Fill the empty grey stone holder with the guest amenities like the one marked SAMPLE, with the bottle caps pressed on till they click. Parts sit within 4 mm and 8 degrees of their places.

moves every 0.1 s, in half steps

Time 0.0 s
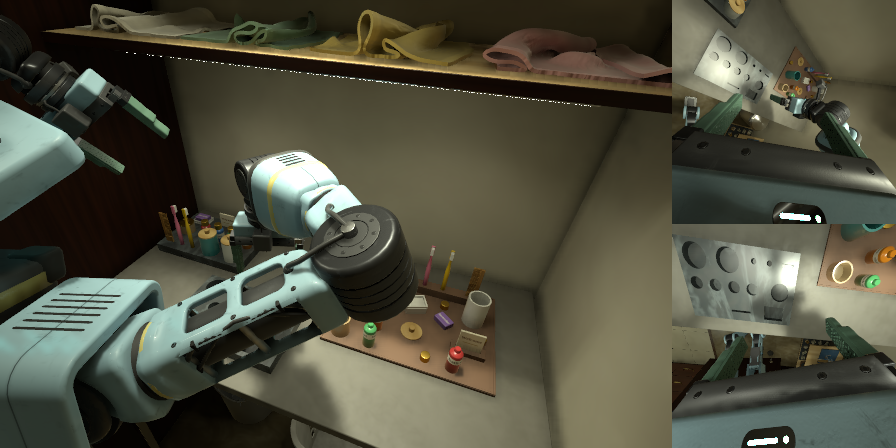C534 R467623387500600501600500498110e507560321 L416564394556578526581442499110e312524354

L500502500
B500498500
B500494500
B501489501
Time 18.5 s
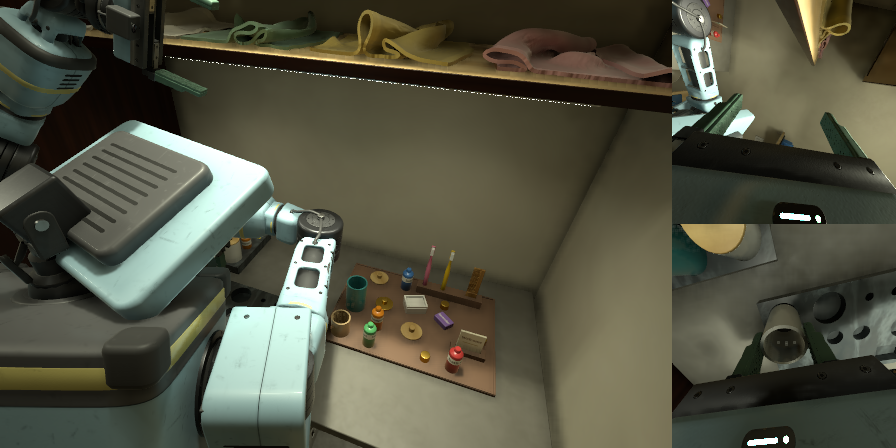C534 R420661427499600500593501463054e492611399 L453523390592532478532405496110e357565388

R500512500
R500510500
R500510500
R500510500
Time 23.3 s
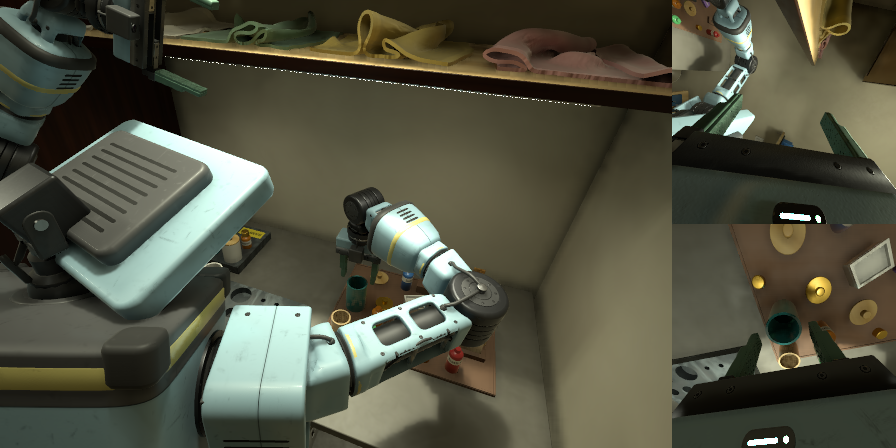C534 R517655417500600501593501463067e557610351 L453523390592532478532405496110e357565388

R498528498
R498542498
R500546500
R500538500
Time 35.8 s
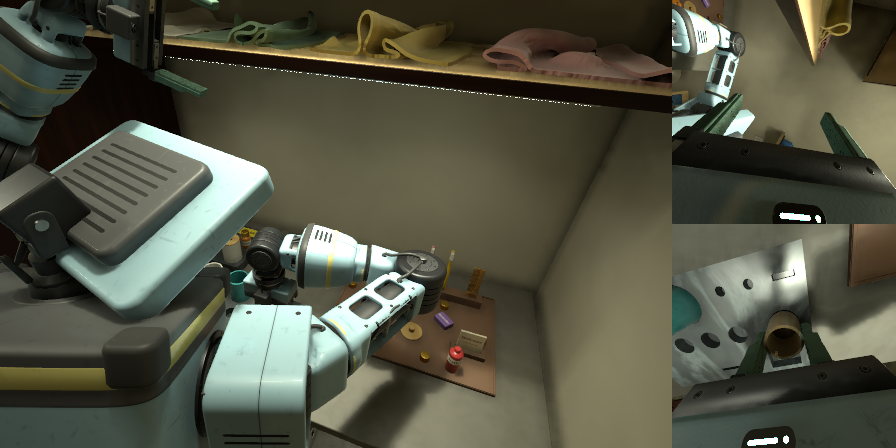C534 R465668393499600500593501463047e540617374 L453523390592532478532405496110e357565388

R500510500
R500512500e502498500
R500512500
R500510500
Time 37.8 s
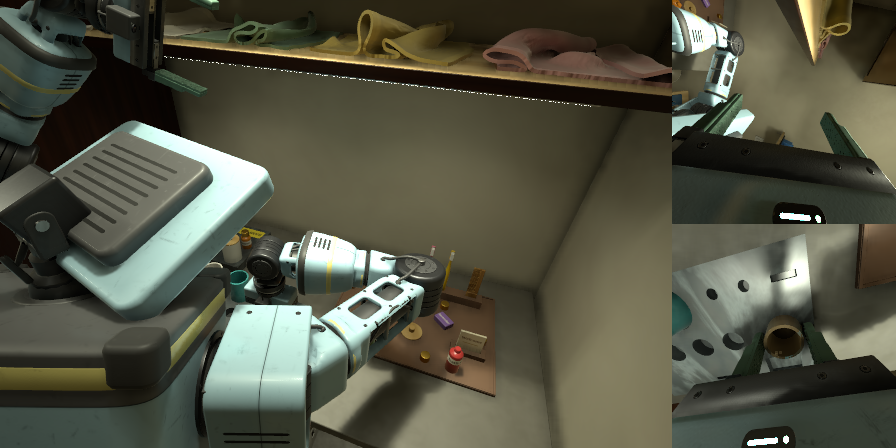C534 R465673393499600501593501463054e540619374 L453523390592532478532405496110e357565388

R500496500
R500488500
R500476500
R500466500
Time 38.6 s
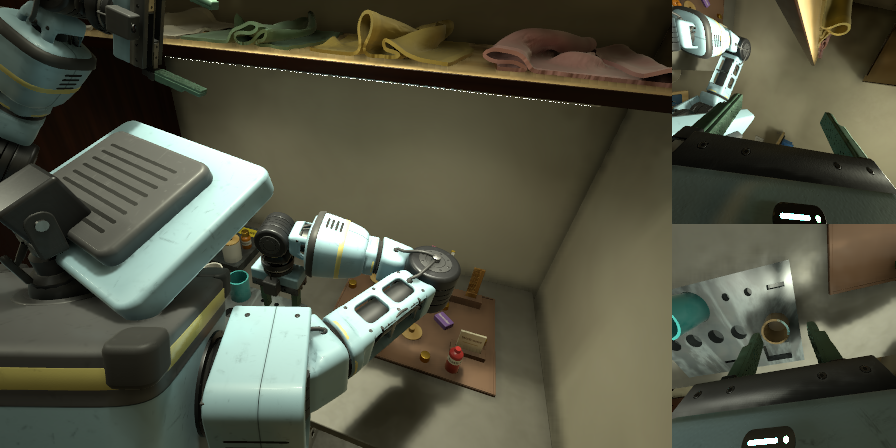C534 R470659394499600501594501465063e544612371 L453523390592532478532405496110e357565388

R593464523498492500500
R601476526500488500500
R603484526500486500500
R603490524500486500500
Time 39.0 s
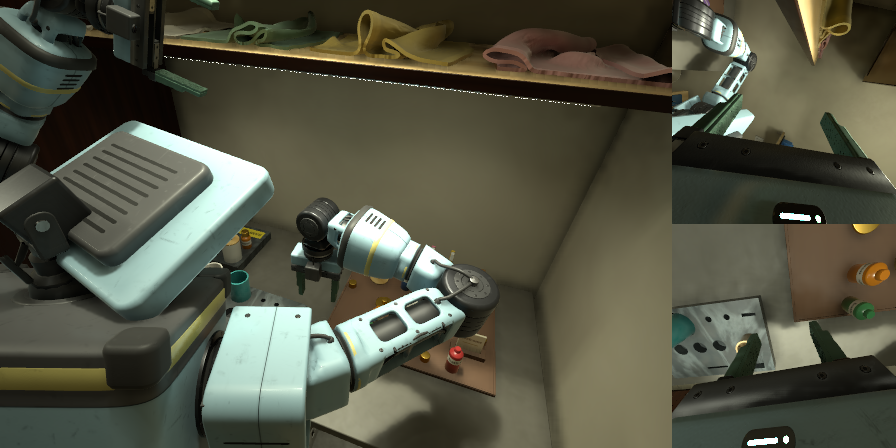C534 R494653400498600500596502474068e555610355 L453523390592532478532405496110e357565388

R603494526500486498500e530490437
R605498526500484498500
R605500526500484500500
R603504526500484500500
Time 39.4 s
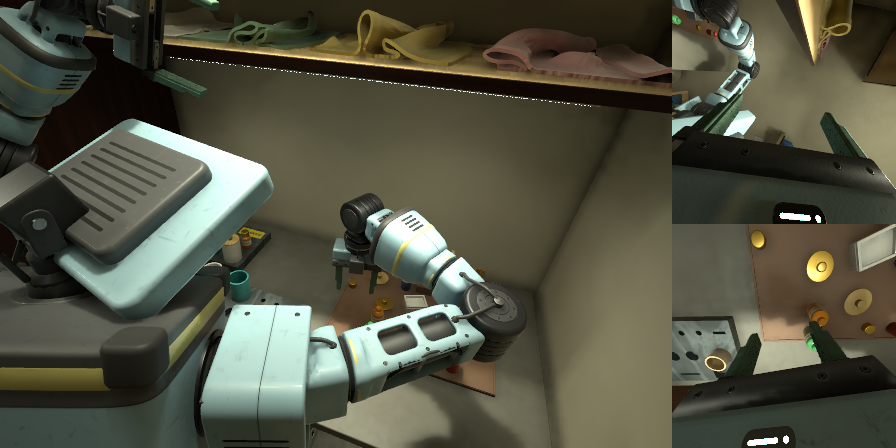C534 R517652405498600500599502485068e560608343 L453523390592532478532405496110e357565388

R603502526502484498500
R605504526502484498500
R605508526500486498500
R603512526500488498500
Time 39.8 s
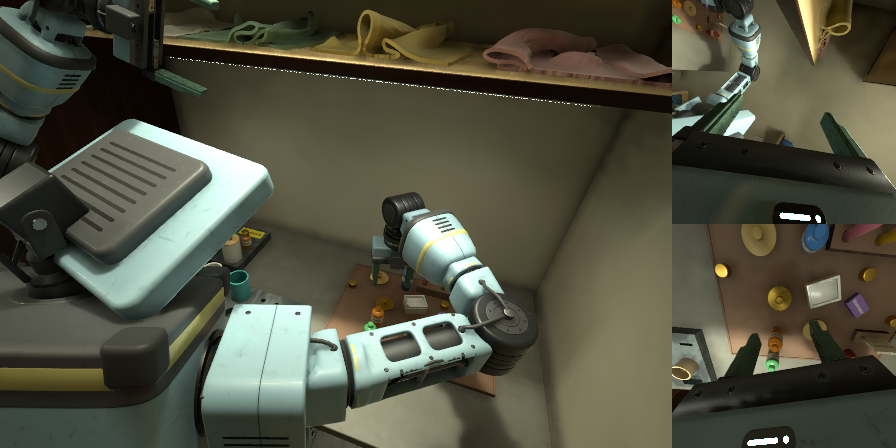C534 R539654411499600500600501496068e562608337 L453523390592532478532405496110e357565388

R599518524500488500500
R589532521500490500500
R566546517502494498500
R533554509
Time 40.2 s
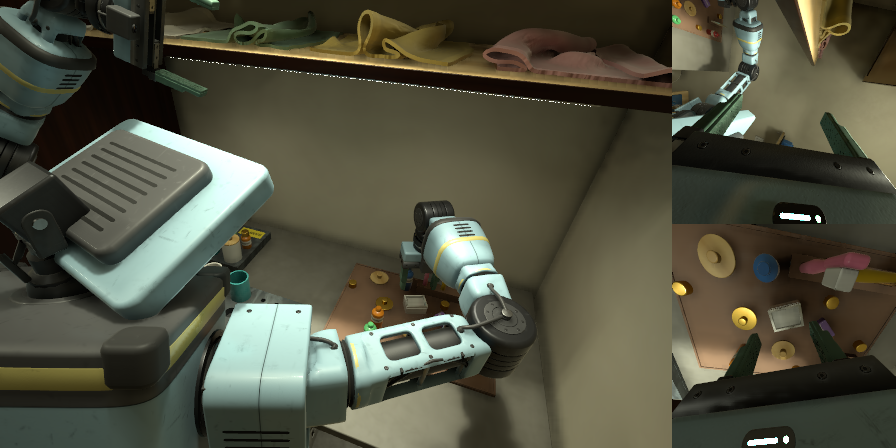C534 R556661415499600501600501501068e562610337 L453523390592532478532405496110e357565388

R508552503
R498542500500500500500
R498528500
R500514500
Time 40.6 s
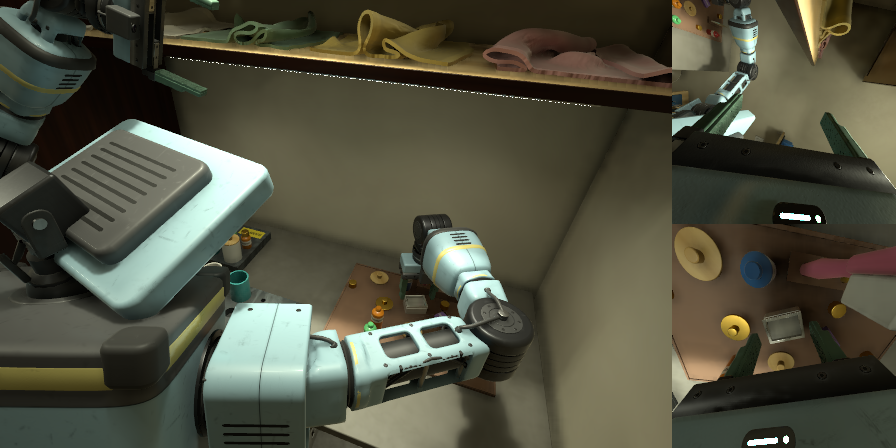C534 R556669415499600501600501502068e562612338 L453523390592532478532405496110e357565388

hold
hold
R498506500
R500512500
R500516498500498500500
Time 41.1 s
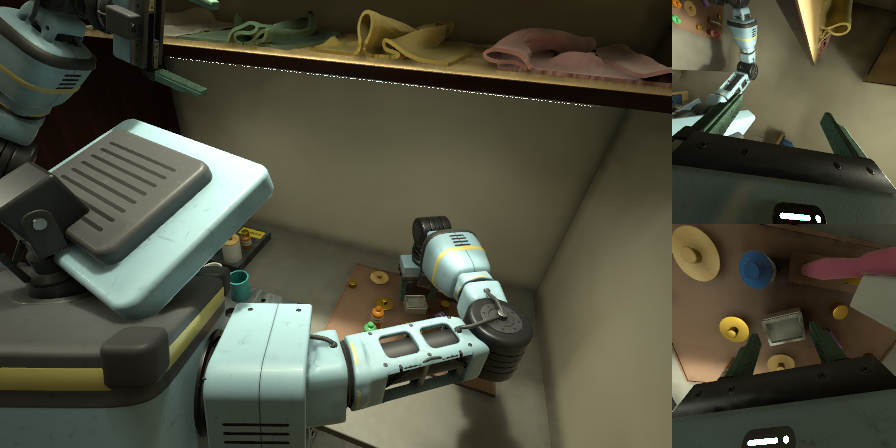C534 R556670415499600501600501502068e562612338 L453523390592532478532405496110e357565388

R500516500
R500516500
R500514500
R500510500
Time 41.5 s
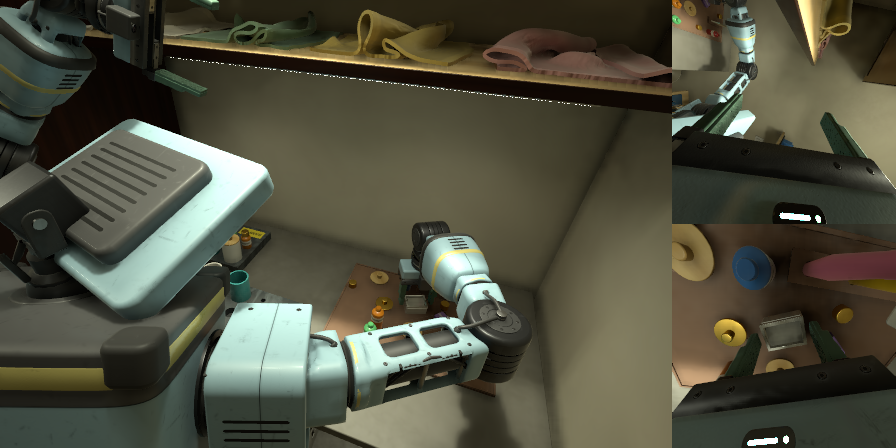C534 R556674415499600501600501502068e562613338 L453523390592532478532405496110e357565388

hold
hold
R500500500500500500481
hold
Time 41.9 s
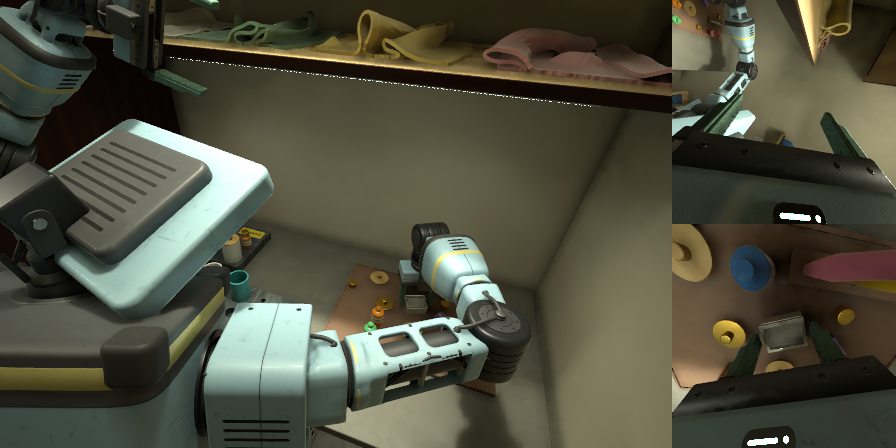C534 R556674415499600501600501502060e562613338 L453523390592532478532405496110e357565388

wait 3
R500500500500500500492
hold
hold
R500480500
R500458500
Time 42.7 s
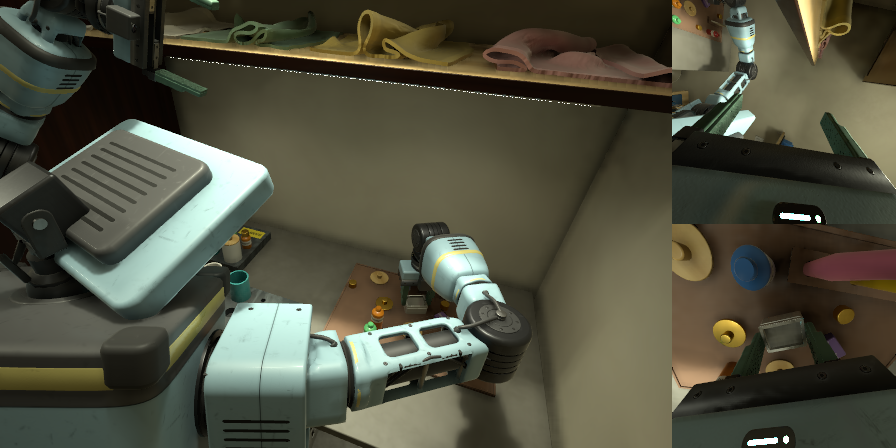C534 R556674415499600501600501502056e562612338 L453523390592532478532405496110e357565388

R500434502
R494422499
R467426489500502500500
R437440478500506500500
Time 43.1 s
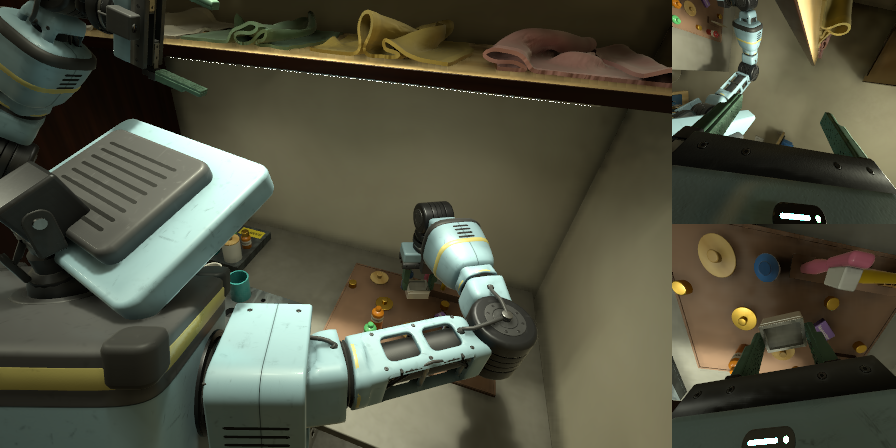C534 R555660414499600501600501502056e562610337 L453523390592532478532405496110e357565388

R415458470500508500500
R404474467500510500500e503488490 Le500500498
R402486464500510502500
R400490464502512504500
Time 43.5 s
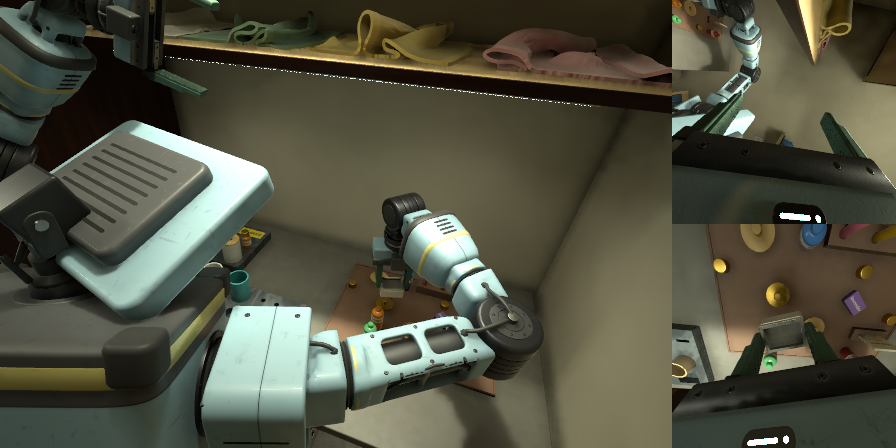C534 R534652407500600502600500495056e562608335 L453523390592532478532405496110e357565388

R400494464500512502500
R398496466500512502500
R398498466500514502500
R398500464502514502500
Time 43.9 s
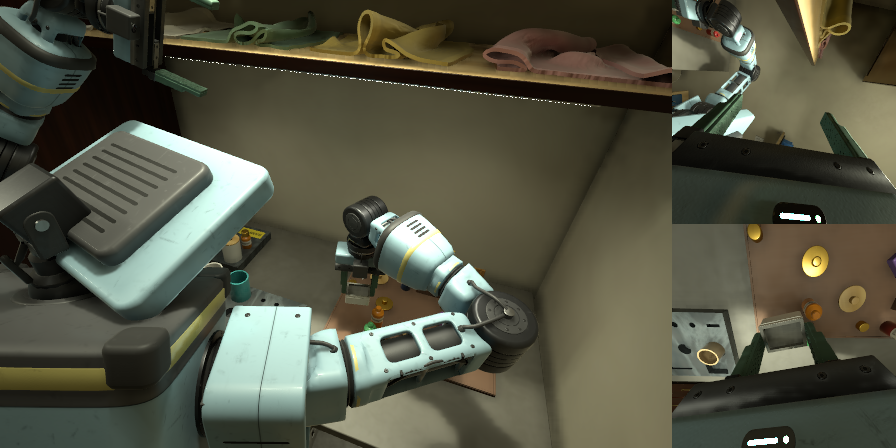C534 R513651399499600503599501485056e561608339 L453523390592532478532405496110e357565388

R400500464502514502500
R400498466500514504500e479496554
R400500466500514504500e476492561
R402502466500514502500
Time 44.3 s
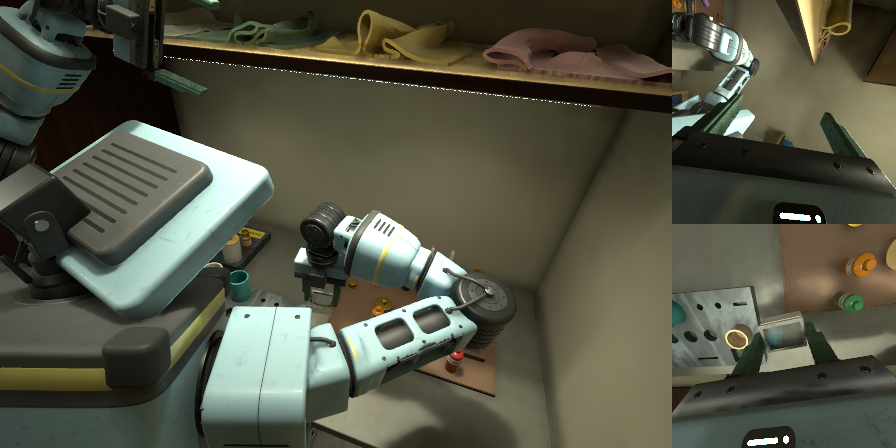C534 R494651393498600504597503477056e557608350 L453523390592532478532405496110e357565388

R402506464500514502500
R400510466502512502500
R402520466502510502500
R408532467500508500500
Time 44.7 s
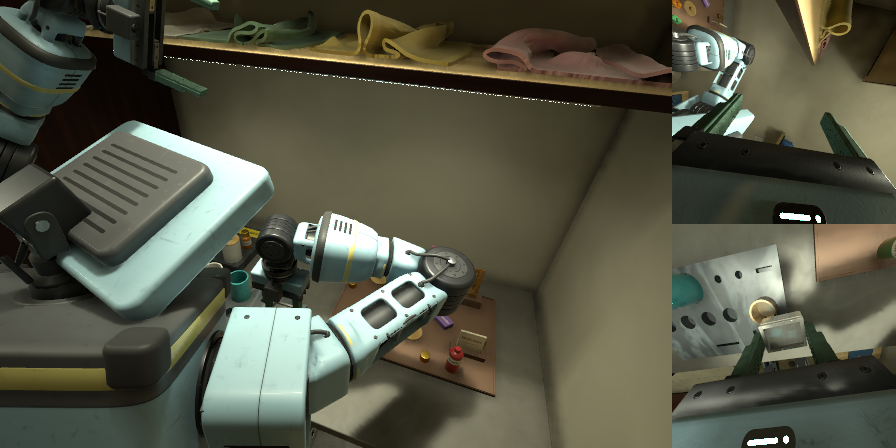C534 R473653385498600505595504468056e546609368 L453523390592532478532405496110e357565388

R421548472500508502500e433522571
R437560478500506502500e445528552
R464554486
R485538493
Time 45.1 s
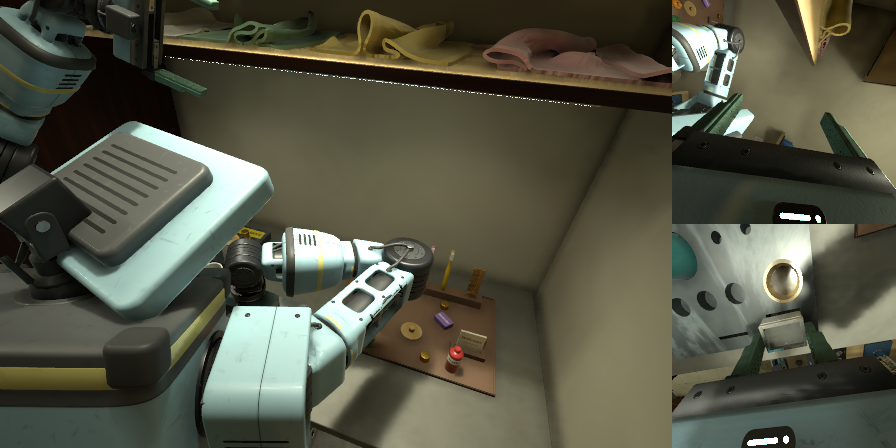C534 R456665379498600505593504463056e535615380 L453523390592532478532405496110e357565388

R498520498
hold
hold
hold
R500500500
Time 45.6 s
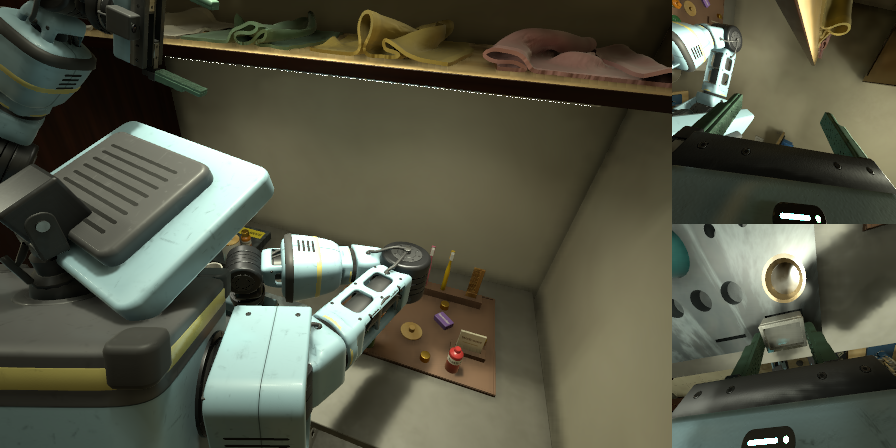C534 R456667379497600505593504463056e534617380 L453523390592532478532405496110e357565388

R500504500
R500508500
R500510498
R502508498
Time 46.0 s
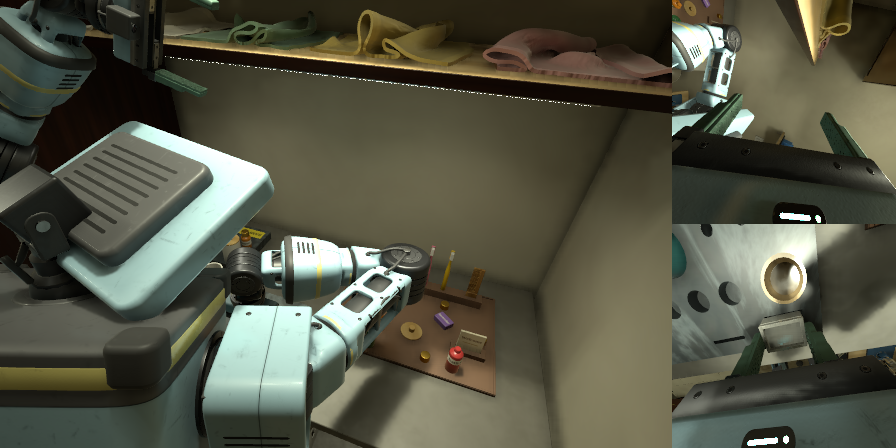C534 R456669379497600505593504463056e534618380 L453523390592532478532405496110e357565388

R502506496
R502504496498502500500
R501504494496500498500
R502506498496500498500
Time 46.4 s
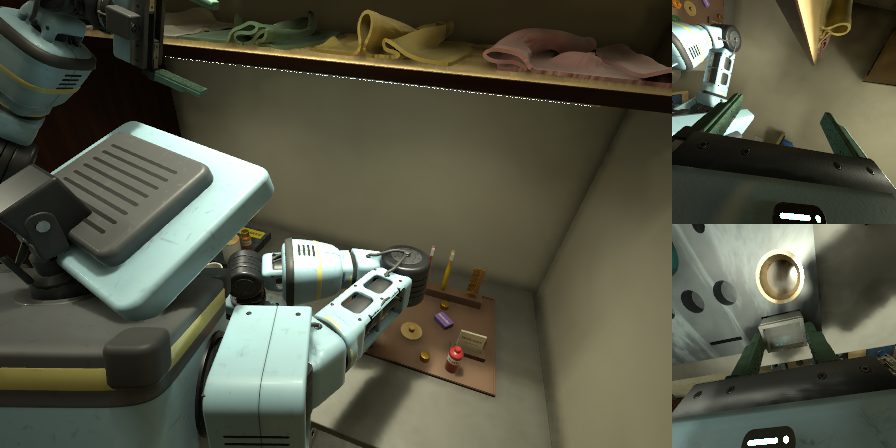C534 R456670378498600504593504463056e535618380 L453523390592532478532405496110e357565388

R500508500494500499500
R498510500494500499500
R498510502496500498500
R498510502
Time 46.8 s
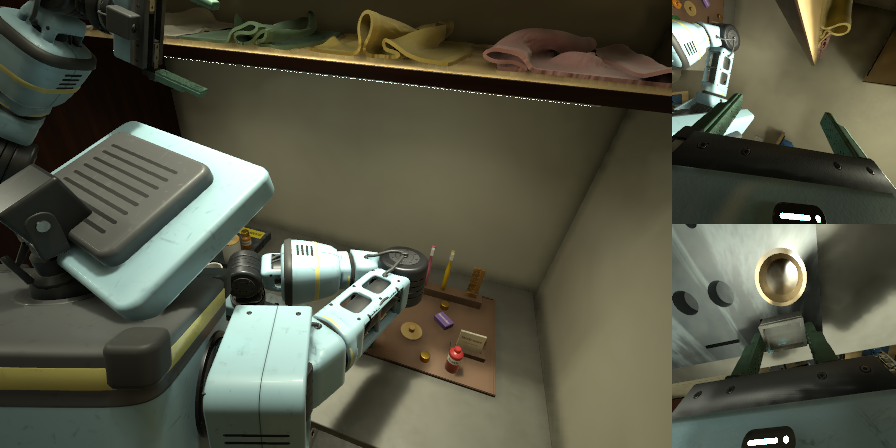C534 R456672379499600500593501463056e534620380 L453523390592532478532405496110e357565388

R500510502
R500510500
R500510500
hold
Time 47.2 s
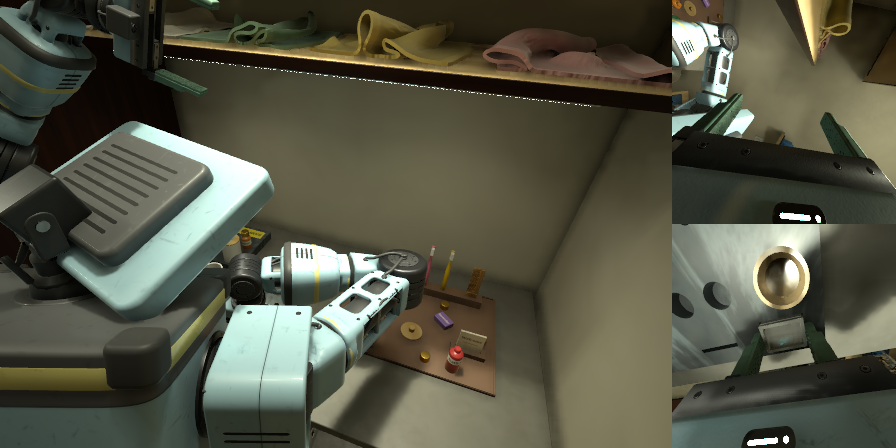C534 R456675379499600500593501463056e534621380 L453523390592532478532405496110e357565388

hold
R500502500500500500510
R500502500500500500507
hold
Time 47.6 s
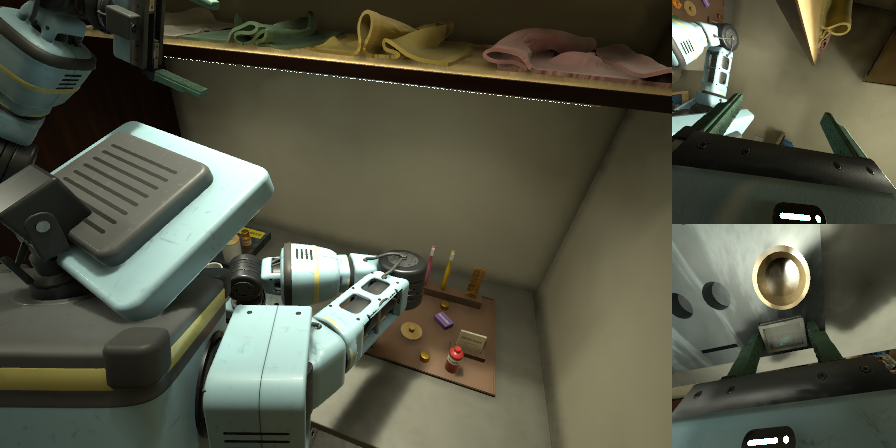C534 R456675379499600500593501463063e534621380 L453523390592532478532405496110e357565388

hold
R500496500
R500484500
R502468502
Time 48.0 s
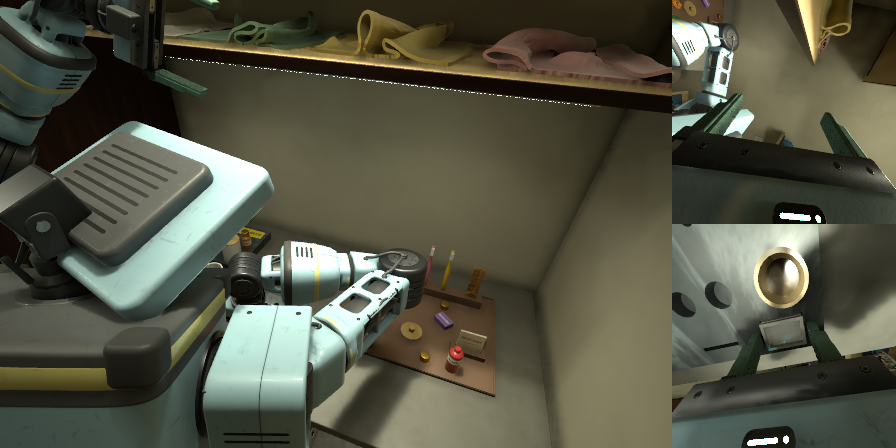C534 R456673379499600500593501463063e534620380 L453523390592532478532405496110e357565388

R512450503500502500500
R531436507500504500494
R560436512500506500500
R584444516498510500500
